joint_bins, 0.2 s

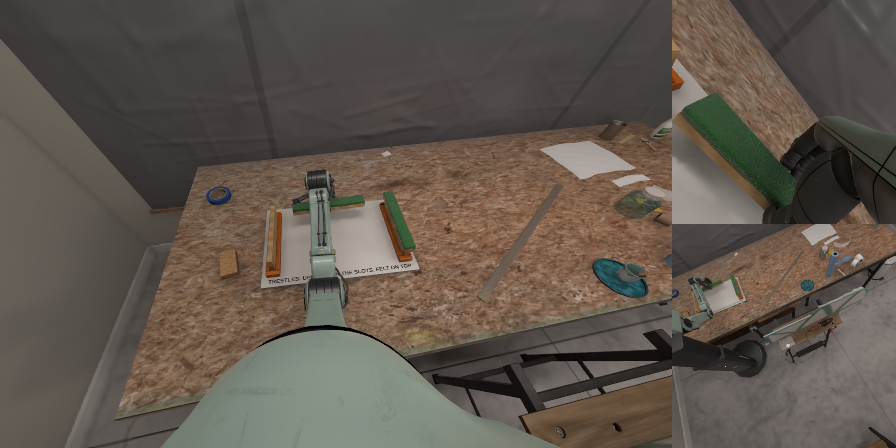R joints 4 34 82 -8 -77 -13, 790 -72 917, 2 -26 -97, 100 5 1, 37, tips 20 25 149, 27 81 151, 5 82 150, -16 83 145. Torso joints 628. Base. Head -8 50. Camera 106 -11 1604, 63 -9 -77, -14 -99 0

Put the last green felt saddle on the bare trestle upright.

127 123 140 145 123 104 49 128 128 128 128 128 128 128 128 128 128 128 128 128 128 128 128 128 128
